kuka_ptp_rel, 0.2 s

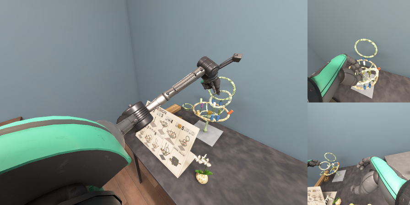R joints 0 63 35 127 93 -66 60, 431 -265 498, 20 81 -55, 97 -23 0, 60, tips 15 9 124, 24 85 125, 7 85 125, -10 40 66, -21 39 60. L joints 66 34 -35 83 30 -80 72, 684 246 405, 35 -33 -88, -77 -64 -6, 1, tips 15 -40 124, 23 -56 124, 7 -56 125, -10 -43 56, -22 -42 51. Torso joints 303. Base. Head 48 28. Camera 91 68 664, 56 66 -50, 74 -67 -5

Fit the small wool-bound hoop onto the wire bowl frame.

R: GRIP(60.6)
L: PTP_REL {A1 -0.92, A2 0.21, A3 0.34, A4 -0.69, A5 0.84, A6 1.87, A7 -1.27}
L: GRIP(0.0)
